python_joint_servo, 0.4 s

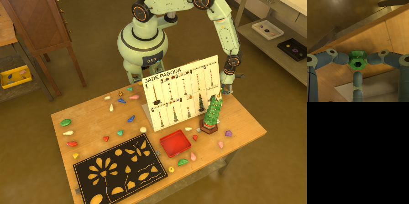R joints -31 50 93 -12 32 98, 431 266 11, -1 -6 -100, 55 -83 4, 35, tips 0 -26 132, 22 13 133, -22 12 133. Torso joints 270. Base. Camera 1027 -472 1029, -55 26 -79, 45 89 -2
arm.servo_j([-0.535, 0.881, 1.623, -0.217, 0.563, 1.705])
arm.gripper.move(0.035)
arm.move_thumb(0.000, -0.026, 0.132)
arm.move_index(0.022, 0.013, 0.133)
arm.move_middle(-0.022, 0.012, 0.133)
torso.move(0.270)
base.move(0.000, 0.000, 0.000)

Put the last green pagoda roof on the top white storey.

arm.servo_j([-0.533, 0.893, 1.618, -0.219, 0.554, 1.706])
arm.move_thumb(0.000, -0.025, 0.132)
